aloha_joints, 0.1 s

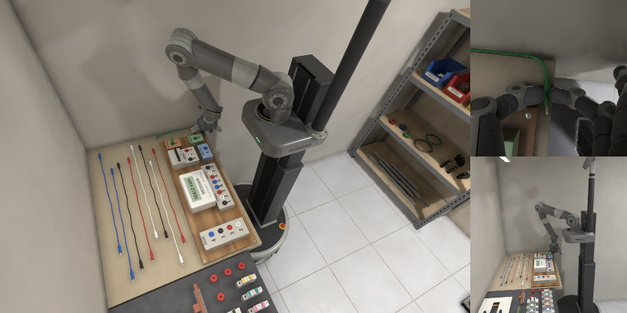R joints 29 67 -20 134 15 -42 149, 230 -356 867, 1 -45 -89, -100 -5 2, 5, tips 0 -17 158, 30 100 174, 0 11 159, -30 99 174. Torso joints 973. Base. Camera 624 668 1952, -34 -55 -76, -90 42 11
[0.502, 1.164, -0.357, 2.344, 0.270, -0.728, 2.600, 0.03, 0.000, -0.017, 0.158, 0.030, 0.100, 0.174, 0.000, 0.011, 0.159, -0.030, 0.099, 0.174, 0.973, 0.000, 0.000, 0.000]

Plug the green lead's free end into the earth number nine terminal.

[0.504, 1.152, -0.360, 2.351, 0.265, -0.723, 2.596, 0.00, 0.000, -0.012, 0.155, 0.030, 0.098, 0.175, 0.000, 0.004, 0.155, -0.030, 0.094, 0.176, 0.973, 0.000, 0.000, 0.000]
